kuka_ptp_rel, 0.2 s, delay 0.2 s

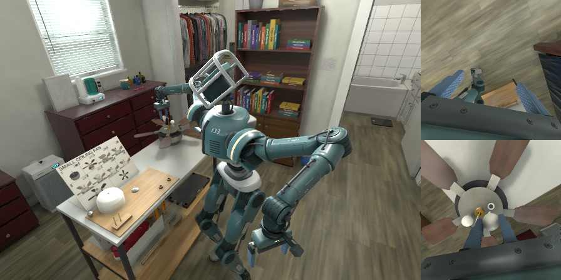R joints 61 120 -77 73 -73 83 -147, 124 -737 237, 0 0 -100, 98 19 0, 32. L joints 46 128 -63 120 109 -69 75, 210 528 231, 1 -1 -100, 99 -16 1, 110. Torso joints 433. Base. Camera 559 822 906, -41 -77 -49, -87 49 -4

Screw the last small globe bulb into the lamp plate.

R: PTP_REL {A1 0.15, A2 -0.35, A3 -1.33, A4 -0.03, A5 0.25, A6 -1.21, A7 -0.05}
R: GRIP(29.4)
